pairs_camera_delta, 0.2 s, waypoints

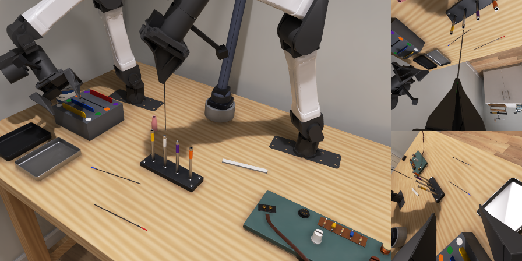R -339 -69 856, 59 80 -10, -81 57 -13, 75. L -71 -115 727, -58 73 36, 22 57 -79, 1. Camera 596, 4 -82 -57

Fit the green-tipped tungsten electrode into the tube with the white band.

R: position x=+0 y=+0 z=+0 | L: position x=-3 y=+6 z=+5 rotation rx=+0.2 ry=+0.1 rz=-0.5 grip=-1
